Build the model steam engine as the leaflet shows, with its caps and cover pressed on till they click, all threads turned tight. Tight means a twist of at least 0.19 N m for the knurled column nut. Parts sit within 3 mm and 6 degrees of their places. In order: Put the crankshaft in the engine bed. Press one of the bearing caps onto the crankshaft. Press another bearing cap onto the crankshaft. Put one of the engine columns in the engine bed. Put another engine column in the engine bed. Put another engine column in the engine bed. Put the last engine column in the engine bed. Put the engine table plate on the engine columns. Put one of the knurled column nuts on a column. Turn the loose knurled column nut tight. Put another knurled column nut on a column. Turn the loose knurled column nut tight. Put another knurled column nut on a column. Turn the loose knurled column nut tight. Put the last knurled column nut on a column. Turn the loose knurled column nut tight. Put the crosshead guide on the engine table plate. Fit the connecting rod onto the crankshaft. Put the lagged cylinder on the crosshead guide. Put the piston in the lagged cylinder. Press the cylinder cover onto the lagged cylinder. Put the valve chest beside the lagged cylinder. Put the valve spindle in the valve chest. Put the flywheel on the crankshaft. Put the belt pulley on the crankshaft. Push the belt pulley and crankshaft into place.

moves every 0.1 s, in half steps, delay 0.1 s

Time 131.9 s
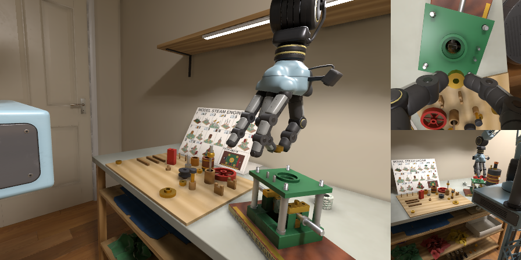C508 R551519353498600500412498453019t500478675i530595676m500520677r470608671e493372291

R565518451498490501500e541534460
R540528469498494501500e542538462
R519536487e536534470
R506538498e527526486
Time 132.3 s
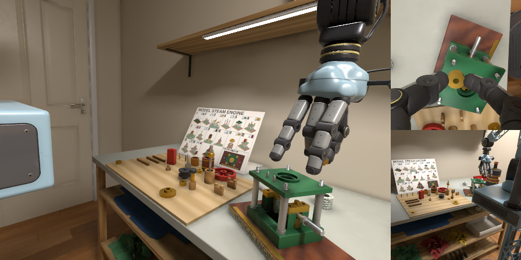C508 R565523342497600499416497446019t500478675i530595676m500520677r470608671e502380281

R499524503
hold
hold
hold
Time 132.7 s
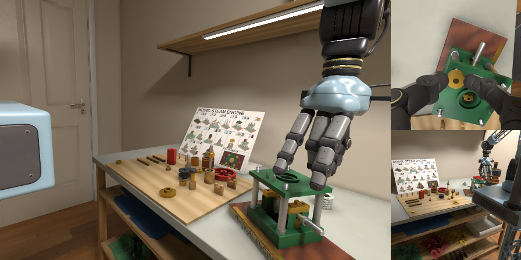C508 R566528342498600499416497446019t500478675i530595676m500520677r470608671e506384280

hold
R500506500
R500512500
R500512500
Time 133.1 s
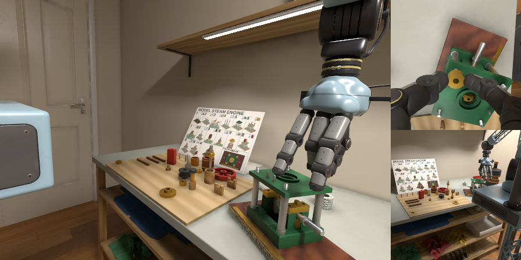C508 R566529342498600499416498446019t500478675i530595676m500520677r470608671e506384280

R500508500
R500506500
R500508500
R500508500
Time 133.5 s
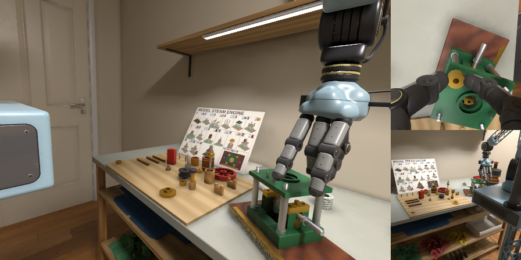C508 R566531342498600499416498446019t500478675i530595676m500520677r470608671e507385280

R500506500
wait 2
Rt500498501i500507497m500493498r500502498
Rt500496502
Rt500496502i500507497
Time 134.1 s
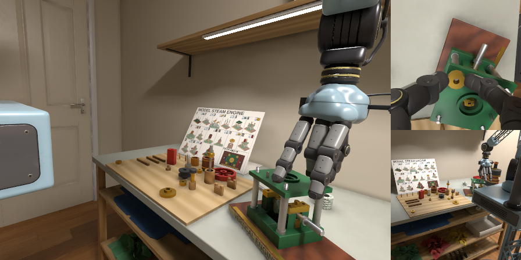C508 R566532342498600499416498446019t500478675i530596676m500521677r470607671e508385280

Ri500507496r500503498
Rt500500499i500506496m500494498r500503498
Rt500502499i500506496r500503498
Ri500506496
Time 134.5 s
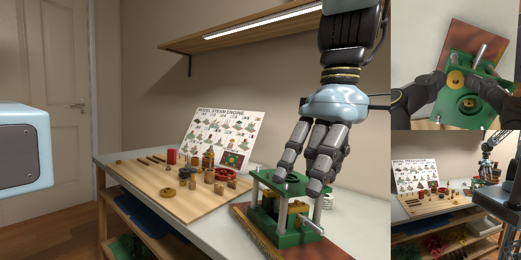C508 R566532342498600499416497446022t500475677i530605671m500520677r470604673e508385280

Ri500506496m500494498
Rt500503499i500506496r500503498
Rt500504499i500506496
Rt500505498i500506496
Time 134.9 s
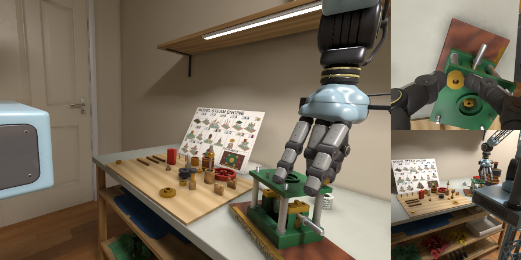C508 R566532342498600499416497446021t500476676i530612666m500520677r470604673e508385280

Ri500506495
R501502502500506500500t500505498i500506495
R500502500500532500500i500506495
R500502500498560501500t500504498i500504497
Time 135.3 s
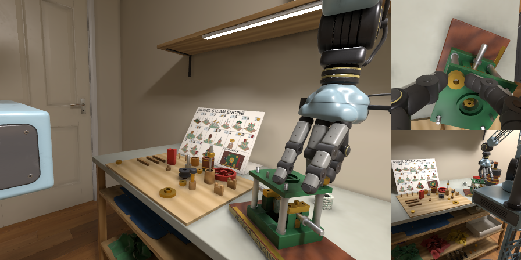C508 R566532342497600499415497447020t500478676i530619661m500521677r470604673e508385281

R500502500499584503500
R500502500501598502500
R500500500500604500500
R500500500499604498500
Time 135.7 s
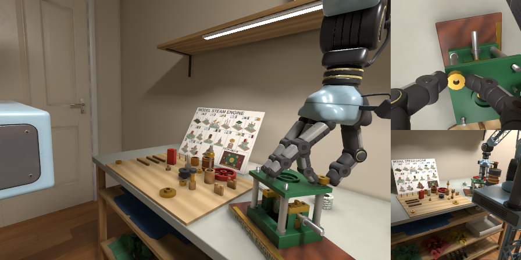C508 R566532342496600501400496502020t500478675i530624658m500521677r470604673e506382287

R500500500500604500500
R500498500500604500500
R500500500498602501500
R500498500498600501500
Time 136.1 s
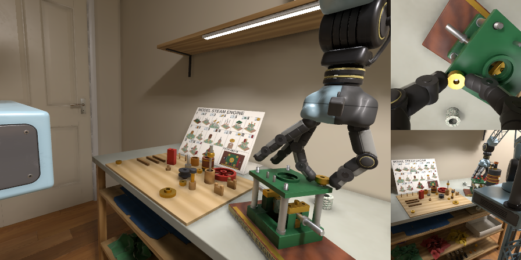C508 R566532342498600503430496572020t500478675i530624658m500521677r470604673e501379296

R500498500500600500500
R500498500500600500500
R500498500500598500500
R500498500500598500500
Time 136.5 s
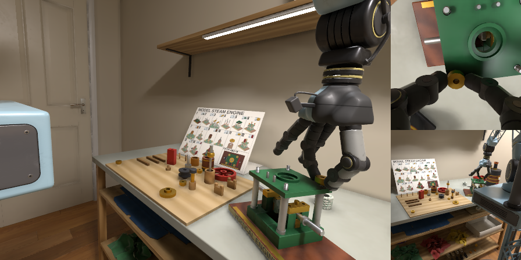C508 R566532342500600504498496600020t500478675i530624658m500521677r470604673e498376305

R500498500500600500500
R498500501498600501500
R498500501498598501500
R500500500500598500500
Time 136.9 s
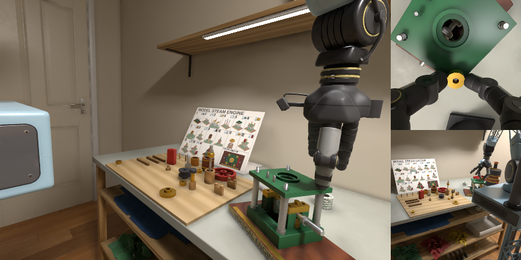C508 R566532341502600503567497575020t500477675i530624658m500520677r470604673e494375315

R500500500500600500500
R501502502498600501500
R501502502498598501500
R500500500497598499500
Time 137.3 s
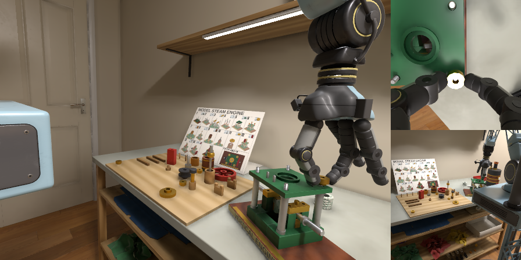C508 R566532341503600501599497510020t500477675i530624658m500520677r470604673e490375326

R500500500499600498500t500501501i500503498
R501502502500600500500t500501502
R500502500500600500500t500503501m500494498
R500502500498598501500i500502498
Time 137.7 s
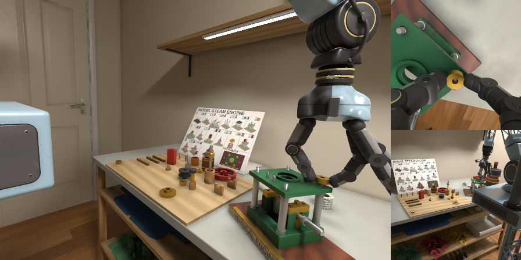C508 R566532341503600498580497440021t500476676i530626656m500520677r470604673e487377337

R500502500498598501500t500506499i500502498
R500502500498600501500t500506498m500494498
R500502500498600501500
R500502500498598501500
